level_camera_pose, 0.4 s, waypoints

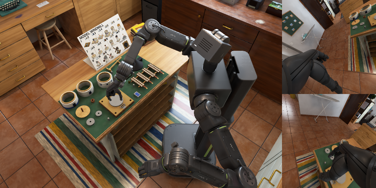R -176 925 671, 16 94 -30, -97 20 12, 34, tips 13 6 105, 13 69 106, 5 37 63, -8 34 56, -18 33 50. L 16 922 279, 0 100 0, 100 0 -5, 81, tips 13 10 103, 18 -89 104, 3 -90 105, -11 -90 102, -24 -88 86. Base. Camera 1226, -3 80 60, 100 3 0
R456731418516594470403520512034t500500500i500500500m500500500r500500500l500500500 L504731320500600500600500495081t500500500i500500500m500500500r500500500l500500500 B500500500

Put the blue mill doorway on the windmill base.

R464740411529570435417552518030t500505500i500499500r500500501l501500500
